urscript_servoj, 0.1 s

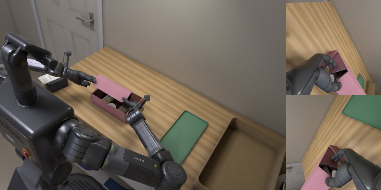R joints 53 64 -70 130 36 -42 161, 436 -109 1014, 33 92 -21, 63 -38 -67, 63, tips 15 8 125, 24 86 125, 6 85 126, -10 40 66, -21 39 60. L joints 54 69 -71 131 37 -39 161, 433 133 1014, 35 -91 -21, -62 -40 67, 53, tips 16 -9 125, 24 -75 126, 6 -78 125, -10 -41 64, -22 -39 58. Torso joints 339. Base. Camera -250 -589 1893, 62 36 -70, 58 -81 9
servoj([0.9262, 1.1173, -1.2248, 2.2757, 0.6360, -0.7266, 2.8052]) # right
rq_move(88) # right
set_thumb([0.015, 0.008, 0.125]) # right
set_index([0.024, 0.086, 0.125]) # right
set_middle([0.006, 0.085, 0.126]) # right
set_ring([-0.010, 0.040, 0.066]) # right
set_little([-0.021, 0.039, 0.060]) # right
servoj([0.9370, 1.1989, -1.2458, 2.2909, 0.6439, -0.6771, 2.8163]) # left
rq_move(116) # left
set_thumb([0.016, -0.009, 0.125]) # left
set_index([0.024, -0.075, 0.126]) # left
set_middle([0.006, -0.078, 0.125]) # left
set_ring([-0.010, -0.041, 0.064]) # left
set_little([-0.022, -0.039, 0.058]) # left
set_torso([0.339])
set_base([0.000, 0.000, 0.0000])

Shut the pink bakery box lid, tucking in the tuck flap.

servoj([0.9272, 1.1155, -1.2258, 2.2716, 0.6378, -0.7249, 2.8029]) # right
rq_move(89) # right
set_thumb([0.014, 0.008, 0.125]) # right
set_middle([0.006, 0.085, 0.125]) # right
set_ring([-0.011, 0.040, 0.066]) # right
servoj([0.9378, 1.1983, -1.2464, 2.2881, 0.6443, -0.6765, 2.8152]) # left
rq_move(124) # left
set_thumb([0.015, -0.012, 0.125]) # left
set_index([0.023, -0.075, 0.125]) # left
set_middle([0.006, -0.079, 0.126]) # left
set_little([-0.021, -0.040, 0.058]) # left
